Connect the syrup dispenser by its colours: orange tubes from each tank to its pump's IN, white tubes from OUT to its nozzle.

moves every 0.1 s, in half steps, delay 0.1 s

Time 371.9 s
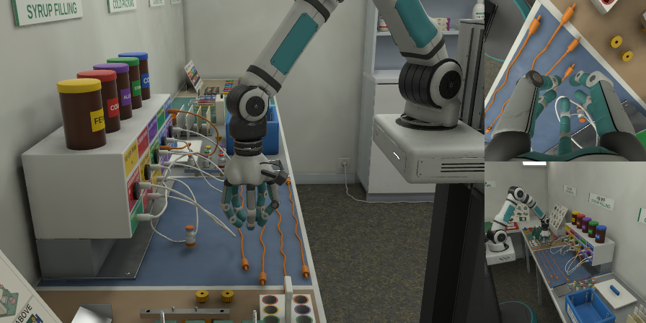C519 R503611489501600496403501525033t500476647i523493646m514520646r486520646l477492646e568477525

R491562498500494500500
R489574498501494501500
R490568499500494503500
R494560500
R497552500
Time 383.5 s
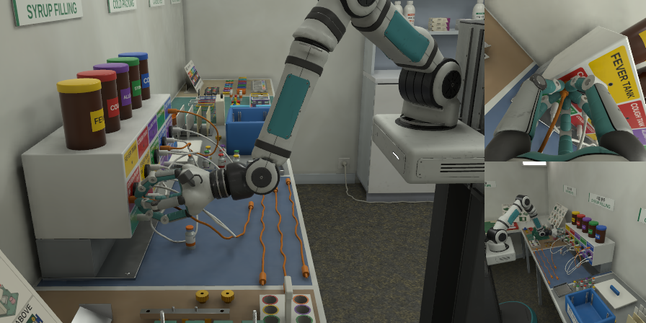C519 R450595482402519503503498600014t500484644i513495643m508511643r492512643l485495644e556495510

R540480501i503499500m502503500r498503500l497499500
R537476501t500496502i505499503m503504503r497504503l496499502
R523482502t500495502i506499503m504505503r496504503l496499502
R510492501t500495503i506499503m504505503r496504503l496499502
Rl496499502
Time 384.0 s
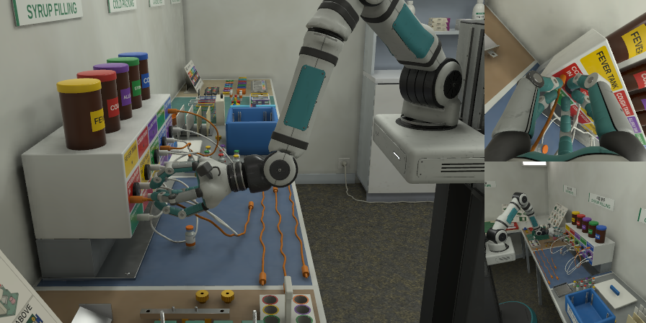C519 R457591482402519503503498600027t500478645i520494645m512517645r488517645l478492646e560491510

Rt500498501i503499501r498502501
Ri502499501m501501501l499500500
Rm501501501l501501500
hold
R514494502501498499500
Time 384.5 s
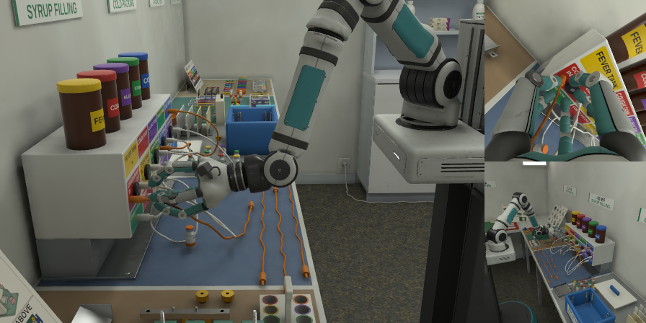C519 R457591482402519503503498600032t500476646i523492646m514520647r486519646l476492647e560491510

R540486498503496497500
R566482496507486487500
R583484495516468471500
R590488496527454459500
R592496495534446455500
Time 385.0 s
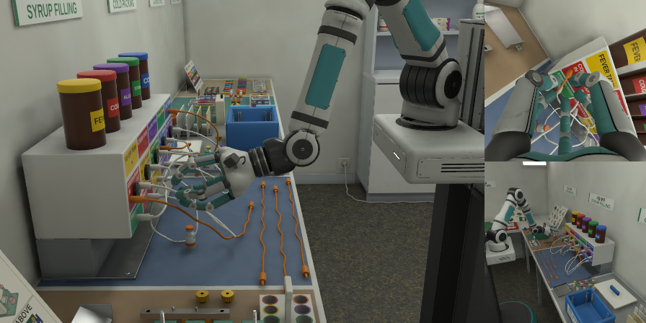C519 R475589480409538486480488597032t500476646i523492647m514520647r486519646l477493647e573476519

R588506494539440455500
R582512491542440454500
R578520493538450453500
R575528490526466445500
R568536492525474441500
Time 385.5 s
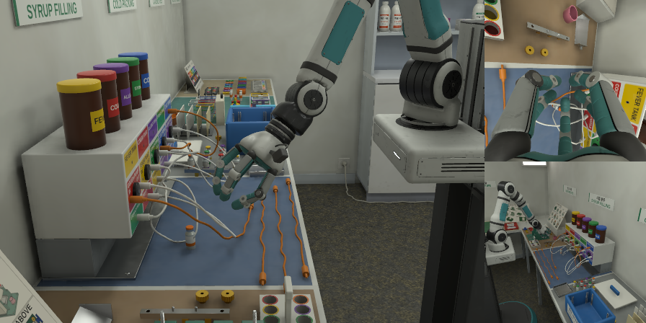C519 R498595476446579469432481571032t500476646i523492647m514520647r486519646l477493647e586467530

R559548492532470442500
R546566491540460445500
R531580493546448453500
R517582497541452464500
R508568500523474478500
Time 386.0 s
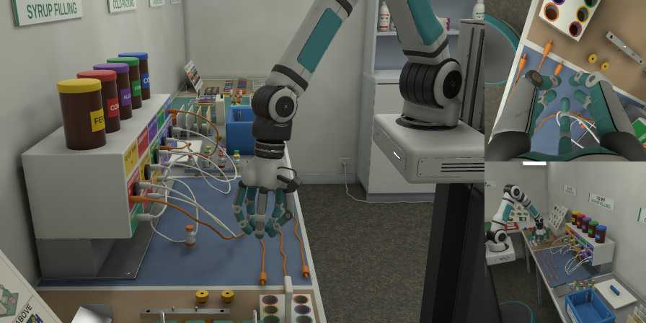C519 R510614475495600493407498536032t500476646i523492647m514520647r486519646l477493647e571478519

R504546501510494490500
R503520503
hold
hold
hold
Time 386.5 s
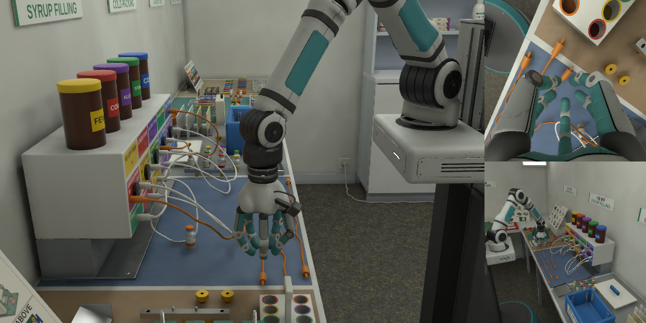C519 R510620475500600497406501533032t500476646i523492647m514520647r486519646l477493647e567482516

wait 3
R501526501497498500500
R500552500497496500500
R499560499499496501500
R500552500
R501538501
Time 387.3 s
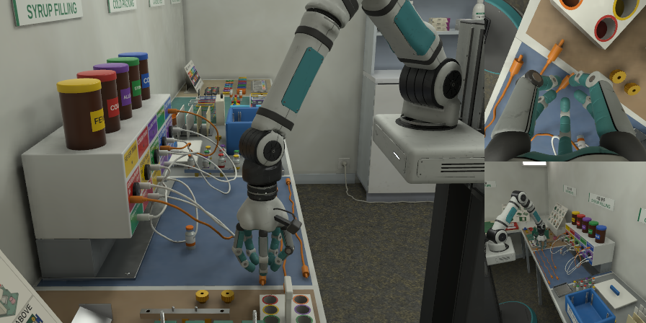C519 R510632474500600496405501531032t500476646i523492647m514520647r486519646l477493647e561488512

R501524501
R501512501
R503508503t500501500m499498500r501499500l503501499
R501504501i498501499m499498499
Rt500502499i496502498m498496498r502497499l505501498
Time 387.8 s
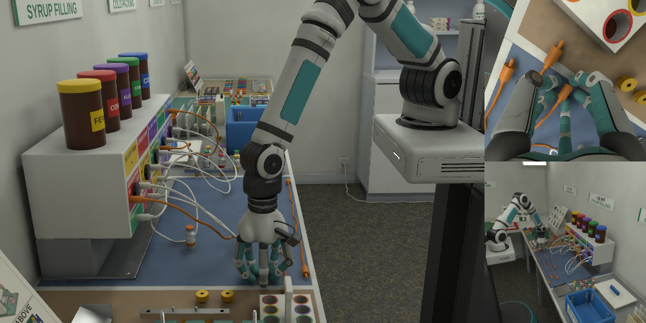C519 R510636474500600496405501531030t500477646i523492646m514519647r486519646l479493646e560491511

R503500500m498497498
R503498500499500499500l503501499
R503494503484500499500t500501500m499499500
R502490507470500500500i499500500
R502488510465500500500
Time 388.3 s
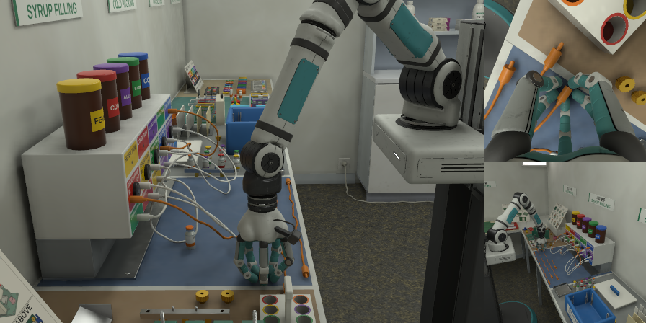C519 R510636474500599488405504531026t500478645i520494645m512516645r488517646l482494645e559490512

R500490508466500501500i499500500
R500490508466500501500
R502492507467500500500i499500500
R500492508465500500500i499500500
R502494510462498500500
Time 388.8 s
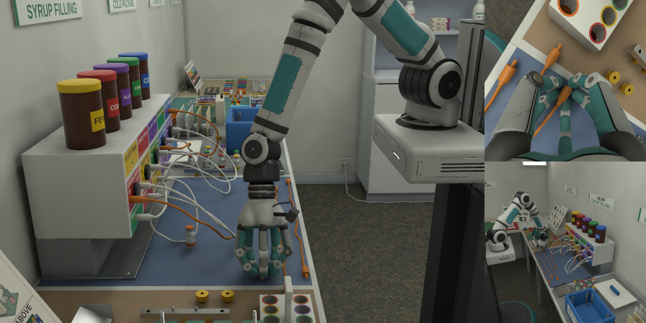C519 R510633475500589455405514528025t500479645i519494645m512516645r488517646l482494645e556488523

R502494510460498502500t500501500
R499494510460500502500
R500496511459500500500m499499500r501499500l501501500
R502496513459500500500i499500500
R502496513462500500500r501498500
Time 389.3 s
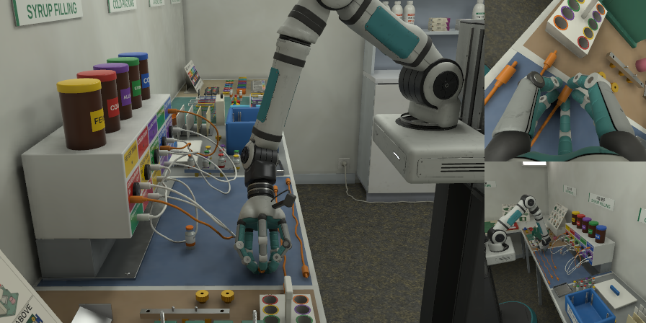C519 R510632477500567426405523521024t500479645i519494645m511515645r488516646l482494645e547495532

R500496511462500500500l501500500
R502498510465500500500t500501500i499501500
R502498507480500501500i499501500r501499499l501500499
R502498504
Rt500500501i501500501m501501501r500500501l499500501
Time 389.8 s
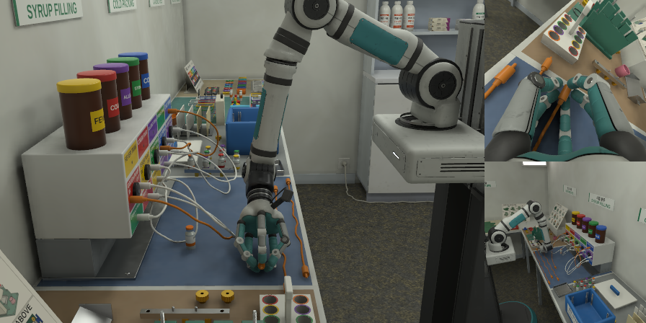C519 R510631478499548412405526515022t500480645i518494645m511515645r489515645l484495645e540503538

Rt500503501i498500501m499499501r501499501l501500502
Rm499498501r501498501
Rt500504501i496501501m498497501r502497501l504501501
Rt500505500i496501500m498497500r502496500l505502500
Rt500505500i495502500m497496500r503496500l506502500
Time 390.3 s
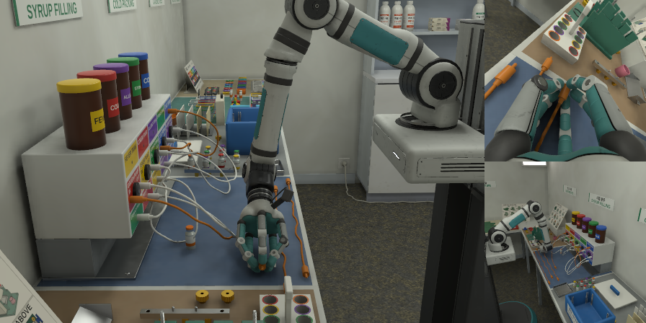C519 R510631478499548413405526515016t500485647i515495647m509513647r490513647l485495647e540503538

R501496501t500506499i494502499m497496500r500499499l501501499
Rt500503499i496501498m498497498r503496498l505502497
R501494501t500512493i483505489m490486489r511484489l519507488
R501492501t500518487i475508481m484478480r517476480l528509480
R501488501i477508483r515478482
